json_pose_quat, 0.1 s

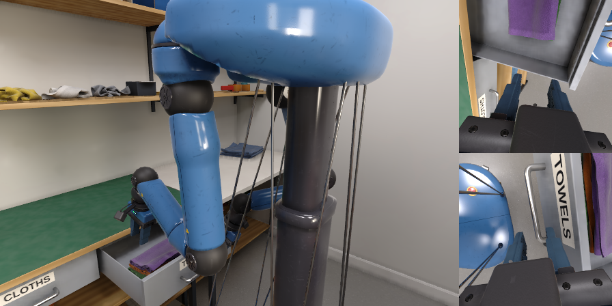R 237 -44 752, 32 31 -90, 94 0 34, 32. L 377 179 877, 26 0 -97, -97 0 -26, 42. Base. Camera -374 634 1383, 61 -75 -25, -78 -63 1
{"right": {"position": [0.237, -0.044, 0.752], "rotation": [0.012, 0.669, 0.707, 0.229], "gripper": 0.032}, "left": {"position": [0.377, 0.179, 0.877], "rotation": [0.092, -0.700, 0.703, -0.091], "gripper": 0.042}, "base": [0.000, 0.000, 0.000]}

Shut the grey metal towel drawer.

{"right": {"position": [0.243, -0.040, 0.738], "rotation": [0.015, 0.668, 0.707, 0.232]}}
